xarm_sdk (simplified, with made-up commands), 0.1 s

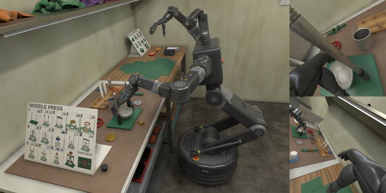R 439 -237 385, 22 19 -96, 71 64 29, 96, tips 15 -12 123, 21 106 124, 4 106 125, -13 107 122, -28 104 102. L 515 450 66, 0 -1 -100, -87 -50 0, 96, tips 15 17 121, 21 -106 124, 4 -110 123, -12 -111 119, -28 -108 100. Base. Camera 6 1407 736, 31 -82 -48, -95 -30 -10
right.set_servo_cartesian([438.9, -237.0, 384.8, 163.2, 0.0, 131.9])
right.set_gripper_position(850)
right.move_thumb(15.0, -12.1, 123.1)
right.move_index(21.1, 105.7, 124.2)
right.move_middle(4.0, 106.4, 125.3)
right.move_ring(-12.5, 106.8, 121.6)
right.move_little(-28.2, 104.4, 102.2)
left.set_servo_cartesian([514.7, 450.5, 66.0, 179.7, -0.3, -59.9])
left.set_gripper_position(850)
left.move_thumb(14.6, 16.9, 121.0)
left.move_index(21.0, -106.4, 123.9)
left.move_middle(4.1, -110.3, 123.1)
left.move_ring(-12.4, -111.1, 119.4)
left.move_little(-28.4, -107.9, 99.6)
base.move(0.0, 0.0, 0.0)

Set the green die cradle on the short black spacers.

right.set_servo_cartesian([438.8, -237.0, 385.0, 163.1, 0.0, 131.9])
right.move_thumb(14.9, -12.0, 123.1)
right.move_index(21.1, 105.6, 124.3)
right.move_middle(3.9, 106.3, 125.3)
right.move_ring(-12.6, 106.7, 121.6)
right.move_little(-28.2, 104.3, 102.2)
left.set_servo_cartesian([516.0, 448.0, 110.7, 179.8, -0.3, -59.9])
left.set_gripper_position(846)
left.move_thumb(15.3, 16.4, 120.2)
left.move_index(21.4, -110.1, 122.0)
left.move_middle(4.1, -110.7, 123.6)
left.move_ring(-12.3, -111.3, 119.3)
left.move_little(-28.3, -107.9, 99.6)
base.move(-0.1, 0.1, 0.0)
